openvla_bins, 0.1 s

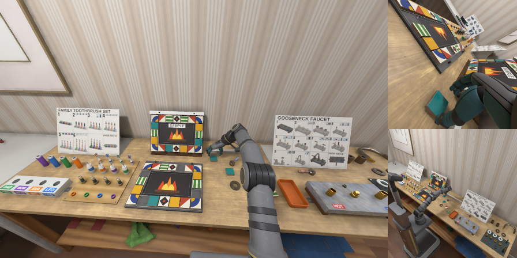R 127 156 793, -2 75 67, -100 -3 0, 53, tips 13 6 105, 18 72 106, 3 72 105. Base. Camera 615, 0 -83 -55

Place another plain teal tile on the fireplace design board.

129 128 128 128 128 128 171 128 128 128 128 128 128 128 128 128 128 128 128
